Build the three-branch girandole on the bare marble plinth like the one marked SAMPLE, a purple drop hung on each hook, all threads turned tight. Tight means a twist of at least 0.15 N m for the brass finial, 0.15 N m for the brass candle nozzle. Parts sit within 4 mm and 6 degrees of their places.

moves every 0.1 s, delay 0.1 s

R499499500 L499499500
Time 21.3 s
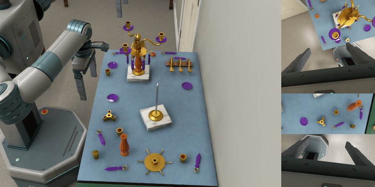C546 R447707462500600500481500402128e405652389 L478690587500600500481500402128e440637661

R499498500 L499497500
R499493500e501495501 L499493500e502494499
R499486500e501488500 L499486500e501487499
R499478500e501480500 L498479500e501480499
R498472500e501475501 L498472500e501475498
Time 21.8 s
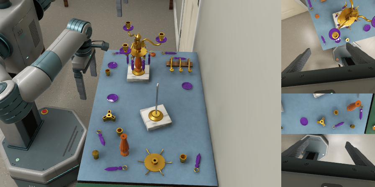C546 R447706462500600500481500402128e405650389 L478688587500600500481500402128e440636661

R499468500e501472501 L498467500e501473498
R499468500e501473501 L499468500e502472498
R499470500e501473501 L499470500e502473498
R499472500e501474501 L499473500e502474498
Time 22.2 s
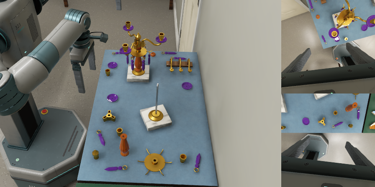C546 R447696462500600500481500402128e405641389 L478678587500600500481500402128e440627661

R499474500e501475500 L499474500e502475499
R499474500e501475500 L499473500e502474499
R499473500e501474500 L499472500e502473499
R499472500e501474500 L499472500e502472499
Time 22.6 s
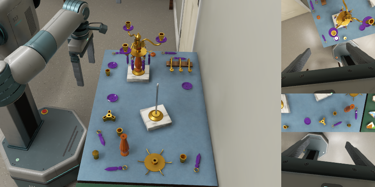C546 R447687462500600500481500402128e405632389 L478669587500600500481500402128e440618661

R499471500e501473500 L499471499e502471498
R499470500e501472501 L499471500e501471498
R498472500e501474501 L498472500e501473498
R498473500e501475501 L498473500e502475499
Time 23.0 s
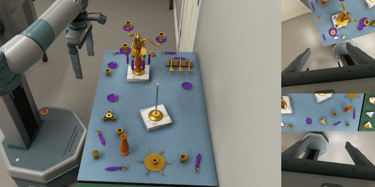C546 R447678462500600500480500402128e405623389 L478660587500600500481500402128e440609661

R498473500e501475500 L498473500e502475499
R499474500e501475500 L499473500e502474499
R499477500e501476500 L499477500e502475499
R499483500e502481500 L499483500e502479499
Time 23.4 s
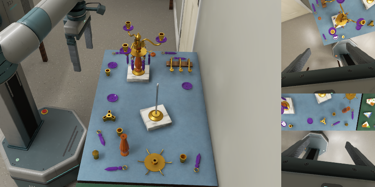C546 R447669462500600500480500402128e405614389 L478651587500600500481500402128e440600661

L499490500
hold
hold
R499498500
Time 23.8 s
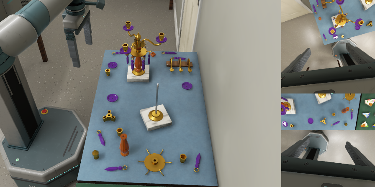C546 R447665462500600500480500402128e405609389 L478647587500600500481500402128e440595661

hold
hold
hold
B501498499
B505492495
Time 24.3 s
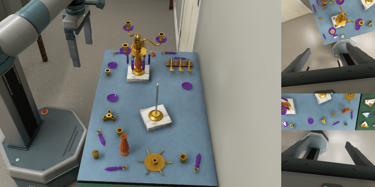C546 R447665462500600500480500402128e405609389 L478647587500600500481500402128e440595661

B511482489
B517472482
B522464477
B526457472
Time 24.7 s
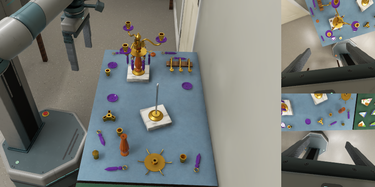C546 R447665453500600499478499403128e403609380 L482647577500600499478499402128e446595651

B530450469
B532445466
B534442464
B534441462
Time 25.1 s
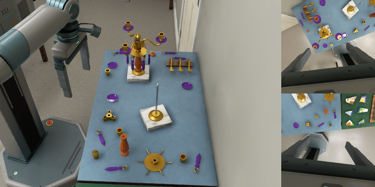C546 R447665420499600500469500405128e396609352 L493647540500600500469500405128e464595618

B535441462
B534442463
B532445465
B529450468
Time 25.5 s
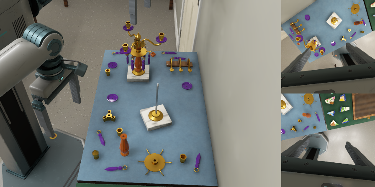C546 R442665381500600500459500409128e385609320 L501647495500600500459500409128e481595577

B526457472
B522464477
B517472482
B511481488
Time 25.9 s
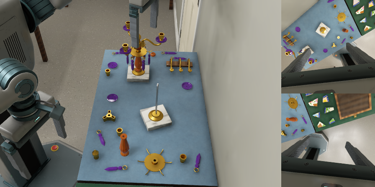C546 R435665351500600501451500413128e373609296 L503647460500600501452500413128e491595544

B506491494
hold
hold
hold
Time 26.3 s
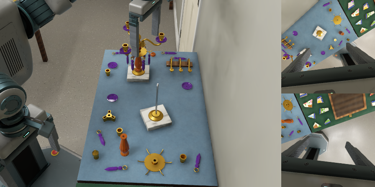C546 R433665344500600501449500414128e370609290 L504647451500600500450500414128e493595535

hold
hold
hold
L498499500
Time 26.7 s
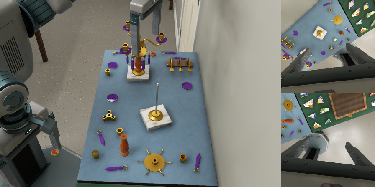C546 R434665345500600500449500414128e370609290 L504647452500600500450500414128e493595535

hold
hold
hold
hold
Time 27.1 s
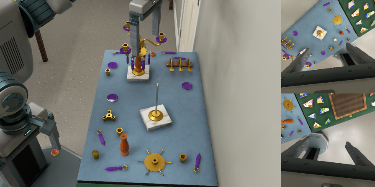C546 R434665344500600500449500414128e370609290 L504647452500600500450500414128e493595535

L495512495500500500460
L492528491500500500460
L487547485500500500460
L485559480500500500460e514517484
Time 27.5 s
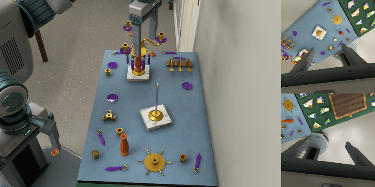C546 R434665344500600500449500414128e370609290 L503650451500600500450500414088e494596534

L481568477500501500462e517521479
L480572475e518522475
L479573474e519524471
L479573473
